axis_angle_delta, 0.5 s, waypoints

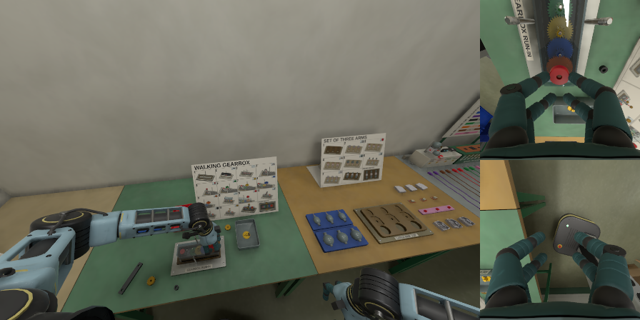R 261 -255 128, -1 0 -100, -95 -32 0, 41, tips 19 -29 131, 19 28 131, -19 28 131, -19 -29 131. L 387 175 79, 4 -14 -99, 94 34 0, 25, tips 18 20 131, 19 -22 132, -19 -13 129, -19 13 129. Base. Camera 135 16 779, 74 15 -65, 20 -98 0

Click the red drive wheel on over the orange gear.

right position: 0.0 0.0 0.0; rotation: -0.77 0.63 0.05 0.1; gripper: 4.1; index: 0.0 0.0 0.0; middle: 0.0 0.0 0.0; ring: 0.0 0.0 0.0
left position: 0.0 0.0 0.0; rotation: -0.97 0.08 0.21 0.1; gripper: 3.4; thumb: 0.0 0.5 -0.1; index: 0.0 -0.5 -0.1; middle: 0.0 -0.4 0.0; ring: 0.0 0.5 0.0
base: 0.0 0.0 0.0
